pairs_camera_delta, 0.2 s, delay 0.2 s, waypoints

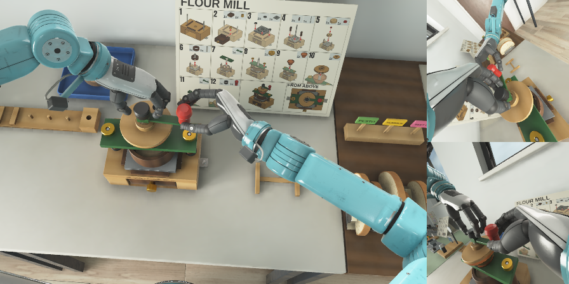R -53 -53 753, -92 12 38, -5 -98 20, 23, tips 15 26 125, 24 67 125, 7 62 126. L -141 -64 747, -2 41 91, -100 2 -4, 41, tips 15 -18 125, 24 -74 126, 6 -74 125. Base. Camera 918, 2 -42 -91

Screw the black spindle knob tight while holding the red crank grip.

R: position x=+0 y=+0 z=+0 grip=-3 thumb thumb_x=+0 thumb_y=+2 thumb_z=+0 index index_x=+0 index_y=+0 index_z=+0 middle middle_x=+0 middle_y=-1 middle_z=-1 | L: position x=+1 y=+0 z=-1 rotation rx=+0.5 ry=-15.8 rz=-35.5 grip=+4 thumb thumb_x=+0 thumb_y=+2 thumb_z=+0 index index_x=+0 index_y=-2 index_z=+0 middle middle_x=+0 middle_y=-2 middle_z=+0 | base forward=+0 left=+0 turn_left=+0.0
